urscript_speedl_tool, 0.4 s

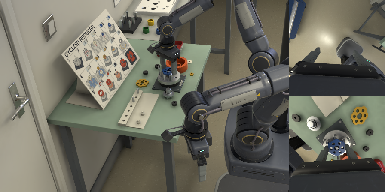R 8 1113 1633, 0 100 -1, -67 0 74, 56. L 69 986 928, 0 100 0, -19 0 98, 110. Base. Camera 1186, -6 61 79, 100 9 0

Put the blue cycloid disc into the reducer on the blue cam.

speedl(in_tool([-0.001, 0.001, 0.017, 0.00, 0.00, 0.00]), a=5) # right
rq_move(149) # right
speedl(in_tool([0.000, 0.000, 0.000, 0.00, 0.00, 0.00]), a=5) # left
rq_move(0) # left
set_base([0.000, 0.000, 0.000])
